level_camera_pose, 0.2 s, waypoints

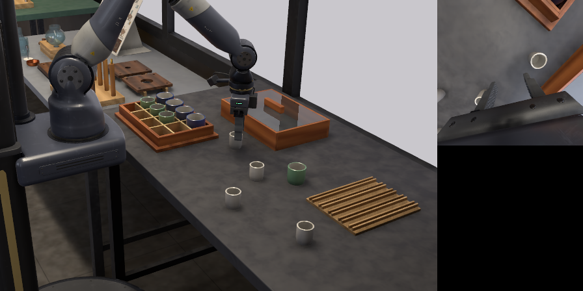R 76 700 1525, 0 100 1, 12 -1 99, 59. Base. Camera 790, 1 44 90, 100 -3 0
R519675631500600501512499599059 B500500500

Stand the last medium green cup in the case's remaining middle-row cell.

R529675623500600500513500599059
